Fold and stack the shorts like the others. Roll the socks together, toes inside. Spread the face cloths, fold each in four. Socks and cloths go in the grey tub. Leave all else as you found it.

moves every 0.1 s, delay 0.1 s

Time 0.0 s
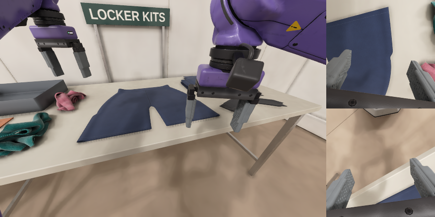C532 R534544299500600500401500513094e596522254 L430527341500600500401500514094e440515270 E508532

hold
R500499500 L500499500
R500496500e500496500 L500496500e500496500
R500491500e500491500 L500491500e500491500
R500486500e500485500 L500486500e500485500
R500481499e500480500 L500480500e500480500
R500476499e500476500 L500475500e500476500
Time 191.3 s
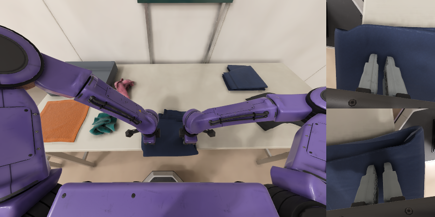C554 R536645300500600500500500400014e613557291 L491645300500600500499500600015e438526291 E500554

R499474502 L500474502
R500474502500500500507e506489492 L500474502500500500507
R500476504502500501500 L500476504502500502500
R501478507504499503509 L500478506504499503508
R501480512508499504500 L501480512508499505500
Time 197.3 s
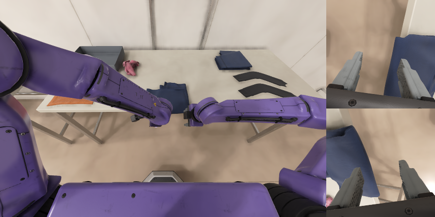C554 R536628326486589544500544410060e622557282 L492628325479587544499455589060e458514276 E500554

R498518523514502497500 L500517523514499501500e520516514
R498519522514502497500 L500518522514499501500e519518515
R499519519514502497500 L501518519514499501500e518520516
R500517515514501497500 L501516515513500502500e514521517
R500511509510501498500 L501511510510500501500e497520522
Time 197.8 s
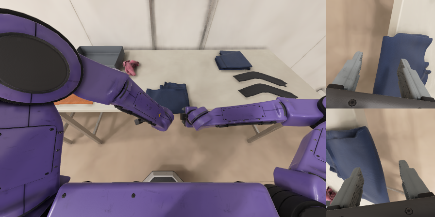C554 R535636334492578562500562422060e617561288 L492636334476576561500437578060e465521282 E500554

R499506505 Le479520528
Le464522532
R499500501501500500500 Le458525532
R500501500501500500503 L499501500501500500504e461528529
R501505501505500500500 L500505502504499501500e481525521
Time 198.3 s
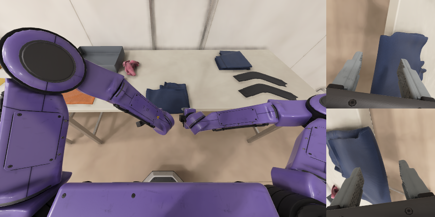C554 R535637335492576565500565424062e616563289 L492637335476574563500435576062e453531294 E500554

R502509502509500499507 L501509503509499501507e505520512
R502513503512500499500 L503513504512498502500
R503514503513500500505 L505515503514498502506
R505516503514500500500 L505515503514497502500e533520504
R506515503514500500506 L506515502514497502505e527527507
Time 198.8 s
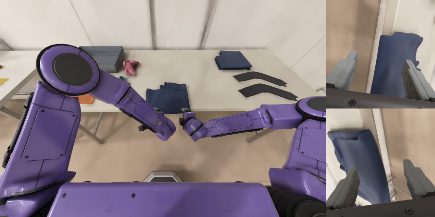C554 R536642337493565576500576435074e615568291 L493642337473563573499424565075e460538298 E500554

R506515502514500500500 L506515502514497502500e521532509
R506514502514500500505 L507514502514498502505e519534509
R506513501514500500500 L507512502514498502500e516534508
R506511501514500500505 L507511501514498502505e515534507
R505508500514500500500 L506509500514498501500e513532505
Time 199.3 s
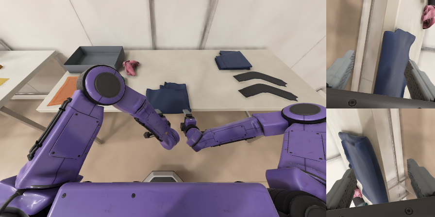C554 R539648337493549587500587451090e614577292 L495648338468546583500413549090e468552301 E500554

R503506500514500500500e493514504 L505507500514498501500e512530503
R502503500510500500500e493508505 Le508521502
L501502500505499501500
R500500500 L500500500
hold
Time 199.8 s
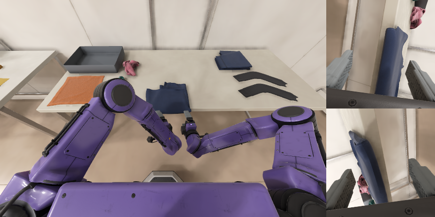C554 R540649338493537593500593463090e612581293 L497650338466535587500407538090e471560302 E500554

hold
R499500507e494494505 L498500506501500500500e490506505
R499500514501500500500e488487510 L496499513e480511509
R498499522e482481515 L493499522e472515512
R496499527501500500500e480479515 L491499527501500500500e468516512
R497499530501500500500e482482513 L491499529502500500500e473512509
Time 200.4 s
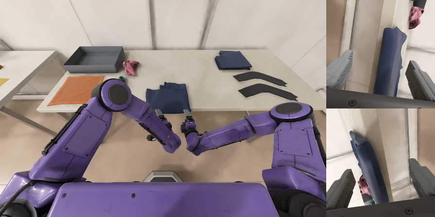C554 R539649342493536593500593464090e608576297 L496649342466535587500407537090e464563305 E500554

R497498530 L491499529
R498499528501500500500 L492498527502500500500
R498498524501500500497 L493498524502500500497
R498499518 L495499517
R498499511501500500500 L497499511
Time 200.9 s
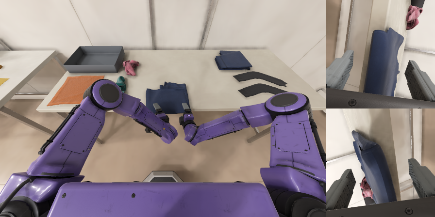C554 R538649354493535593500594465087e603572300 L492649353465532588500406535087e458565307 E500554

hold
R500500502 L499499502
hold
R500500500500500500487 L500500500500500500488
hold
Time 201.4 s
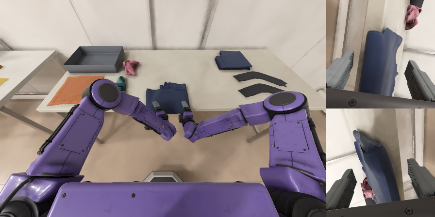C554 R538649356493534594500594466074e602572300 L491648355465532588500406534074e458565307 E500554

hold
hold
R500500500500500500488 L500500500500500500487
hold
R500500499500500500487 L499500499500500500488
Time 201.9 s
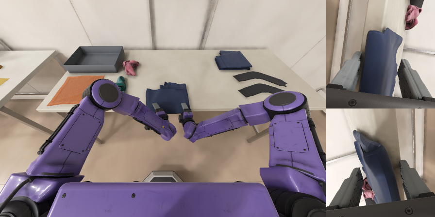C554 R538649356493534594500594466062e602572300 L492648355465532588500406534062e458565307 E500554

hold
R500500499500500500488 L500500499500500500487
R500500499 L500500499
R500500499500500500490 L500500499500500500488
R500500499500500500490
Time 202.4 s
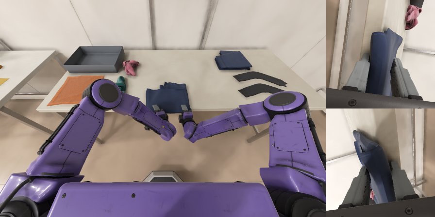C554 R538649355493534594500594466027e602572300 L492649355465532588500406534025e458565307 E500554

R500500499500500500497 L500499499
hold
hold
L500500499
hold
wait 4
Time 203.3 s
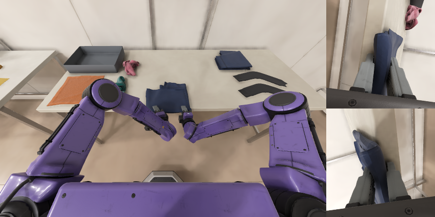C554 R538649355493534594500594466024e602572300 L492648355465532588500406534025e458565307 E500554

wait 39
R500499500500500500490 L500500500500500500490
R500499500500500500490 L500500500500500500490
R500500500500500500490 L500500500500500500490
R500500499500500500497 L500500499500500500495
hold
L500500500500500500495
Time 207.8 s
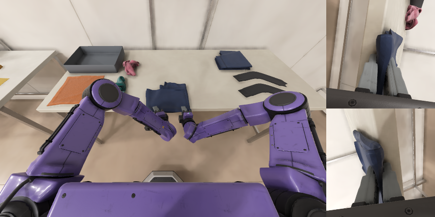C554 R538649355493534594500594466013e602572300 L492648354465532588500406534016e458565307 E500554

R500500500 L500500500
hold
hold
R500500500500500500493 L500500500500500500493
R500500500500500500493 L500500500500500500493
R500500500500500500493 L500500500500500500494
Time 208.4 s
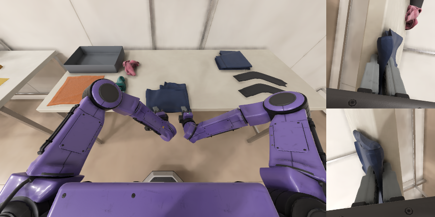C554 R538649355493534594500594466011e602572300 L492648355465532588500406534011e459565307 E500554

R500501500500500500494 L499500500500500500494
R500501500500500500494 L499500500500500500495
R500500499500500500494
R500500499
hold
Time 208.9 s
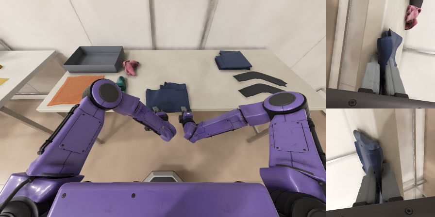C554 R538649355493534594500594466011e602572300 L492648355465532588500406534011e459565307 E500554

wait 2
R500498500 L500498500
R500492500e500491500 L500492500e497493501
R500482500e500482500 L500483500e497484501
R500472500e500473500 L500473500e497474501
R500467500e501468499 L500467499e499468500
R500465499e502467499 L500464499e498465500
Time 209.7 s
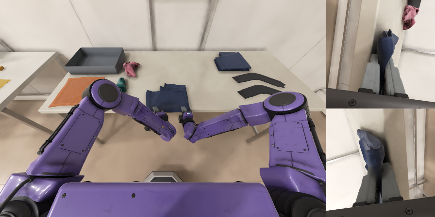C554 R538649355493534594500594466011e603571300 L491648354465532588500406534011e458564307 E500554

R501467500e501468499 L500467499e499467500
R501473500e499472500 L500474500e500473500
R500483500e498481501 L500484500e501482500
hold
hold
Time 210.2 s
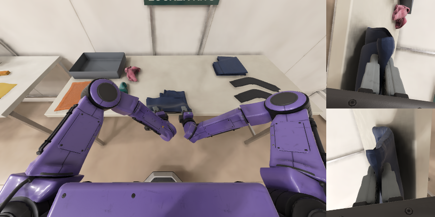C554 R538648355493534594500594466011e602571300 L492648355465532588500406534011e458565307 E500554

hold
R500491502495500500500 L500491502495500500500
R500482504490500500500 L500482504490500500500
R500471506486500500500 L500471507486501500500
R499465507484500500500 L499465509484501500500e470469498
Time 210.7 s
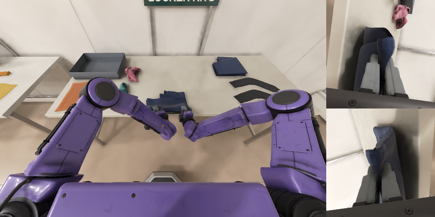C554 R538645356493540592500592460011e603565299 L491645355465537586500408540011e454560306 E500554

R499459508484500500500e508453485 L499459510484501500500e468468496
R499456508483501500500e507453482 L499457510484500500500e468470494
R499455507483501500500 L499455509484500500500e471472492
R498454507482500500500 L499454508483500500500e473475491
R498451506482500500500 L498451507482500500500e475477490
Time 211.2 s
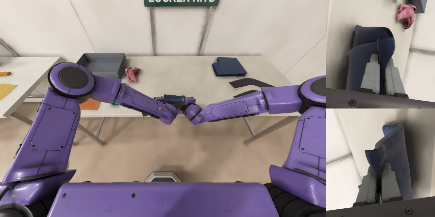C554 R538628360494562578500579438011e606546292 L491627359466558574500421562011e442548304 E500554

R498447507481500500500 L497448506481500500500e478479490
R497445506481500501500 L497446505481500500500e482481490
R497444506481500501500 L497445504481500500500e487482490
R497448505481500501500 L497448504481500500500e493485492
R497452505480500500500 L497453505481500501500e498489494
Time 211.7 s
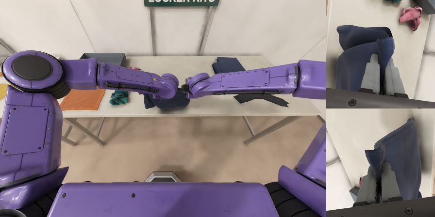C554 R537608362493578562500562421011e604532284 L490608361466574558500439579011e435540300 E500554

R496462503481501501500 L497462506481502501500
R495470502481503501500 L496471507482503502500
R494479499483506502500 L496479508484507502500
R494484497485510503500 L496484510486510503500
R493487495487513504500 L496487512488513504500
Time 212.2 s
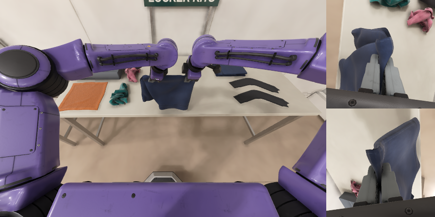C554 R535594363494592540495540408011e598529285 L489594364467586539505461592011e436539299 E500554

R492488494488514504500 L496488514488514504500
R491489493488514504500 L496489515489514504500
R490490492488514504500 L496490517488514504500
R489491490488515504500e485498506 L496491517489514504500
R488491489488515504500 L496492517488515504500
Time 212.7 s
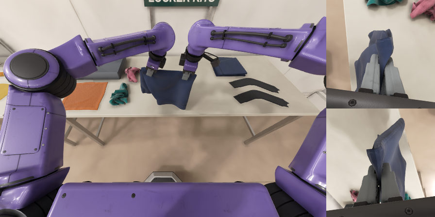C554 R532590361495597524475522406010e591527287 L487589370469590529525478594011e440543302 E500554

R487492489488515504500 L496493516489515504500
R487493488488514504500 L495494516488515504500
R486495488487514504500 L495494514489514504500
R485496488487514504500 L494495512488514505500
R484497488487514504500 L494496508489514505500
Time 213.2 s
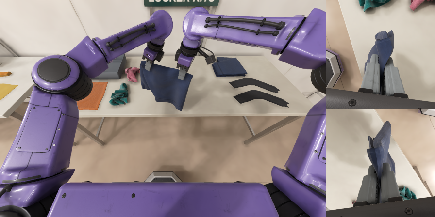C554 R526587356493599508456505411010e585526289 L485587377469593520545496589010e449547303 E500554

R482497488488515505500 L493498506489515505500
R480498487491515505500 L491499503491515504500
R476499487494515505500 L489499501494515505500e496506502
R470499486496515505500 L485499500496515505500
R464500485496515505500 L482500499497515505500
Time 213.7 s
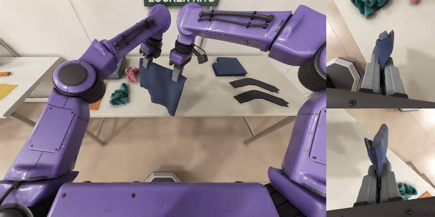C554 R517586351487599496437489424010e579525290 L481586379466593514564512576010e451550304 E500554

R458500483496515505500 L478500499496515505500
R454500483497515505500 L476500499496515505500
R451500482497515505500e478497500 L474500499496515505500
R449500482497515505500 L473500499497515505500
R448500482497515506500 L473501499497515505500
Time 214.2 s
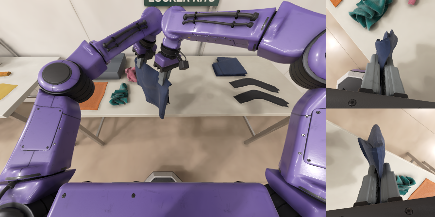C554 R501586345480598495424482438010e570523289 L473586379463591517576519562010e441550304 E500554

R447500483497515506500 L473501499496515505500
R449500484497515506500 L474501499496515505500
R452501485497515505500 L475500499496515505500e475507498
R457500486497515505500 L477501499497515504500
R461500487497515505500 L479501499497515505500
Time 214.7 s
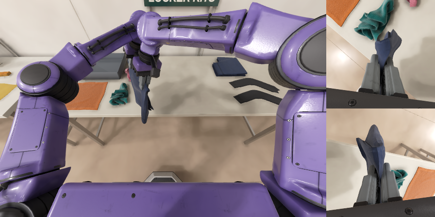C554 R480587338473596496414474456010e559523288 L462587379461590521586527543010e430551303 E500554

R468500490497515506500 L483501499496515505500
R475500492497515506500 L487500499496514505500
R485500495497511504500 L493499500497510503500
hold
L500500500500502501500
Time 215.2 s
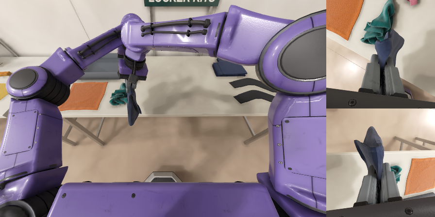C554 R468587334466594498409466474010e554522286 L456587379460589524591534525010e424553303 E500554

hold
hold
hold
hold
hold
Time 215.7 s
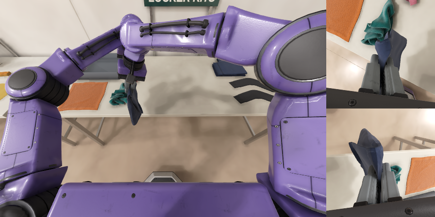C554 R468587334466594497409466475010e554522286 L456588379460588525591534525010e424553302 E500554

R501499499
hold
hold
hold
hold
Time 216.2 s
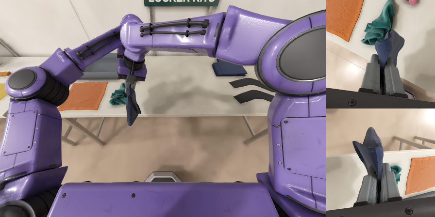C554 R468587334466594497409466475010e554522286 L456588379460588524591534525010e424553302 E500554

hold
R500499499
hold
hold
hold
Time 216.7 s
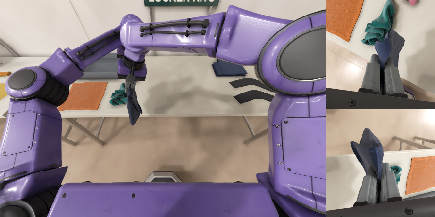C554 R468587334466594497409466475010e554522286 L456588379460588525591534525010e424553302 E500554

hold
hold
hold
hold
hold
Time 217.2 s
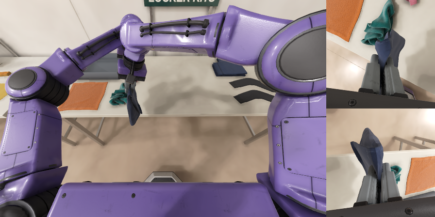C554 R468587334466594497409466475010e554522286 L456588379460588525591534525010e424553302 E500554

hold
B500500497
B501500491
B503500481
L501499500 B504500471
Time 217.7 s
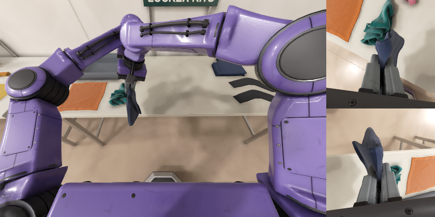C554 R468587334466594497409466475010e555522286 L456587379460588525591534525010e425553304 E500554

R503499501 L503499501 B505500461
B506500452
L503499500 B508500443
L502499500500501500500 B508500436
B509499430
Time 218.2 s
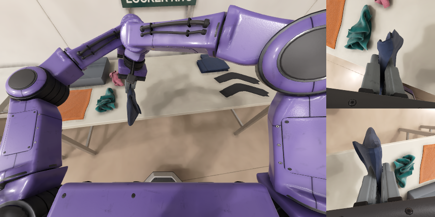C554 R468587334466594497409466475010e556522285 L456587379460588525591534525010e426553305 E500554

R502499500 B510499425
B511499420
L502500500 B511499417
B511499414
B512499413
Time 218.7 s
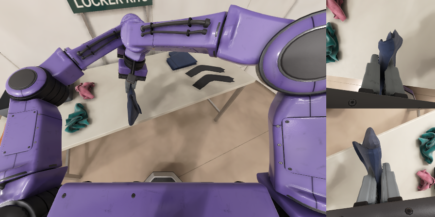C554 R469587334466594497409466475010e556522285 L457587379460588525591534524010e427553305 E500554

R501499498501501500500 B512499413
B511499415
B511499417
B510499421
R500499499 B510499425
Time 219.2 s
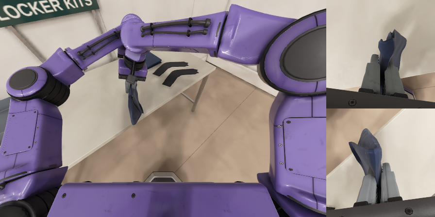C554 R469587334466594498409466475010e556521285 L457588379460588525591534524010e427553305 E500554

B509499431
L499499499 B509499438
B507499446
R499499498 B506499454
B505500463
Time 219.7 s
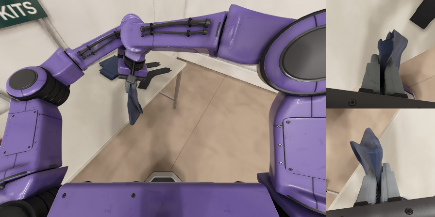C554 R469587334466594498409466475010e555522285 L456588379460588525591534524010e425553304 E500554

R499499498500500500500 B504500472
R499499499 L498499499 B502500482
R498499499 B501500491
L497499499 B503500498
B510500500
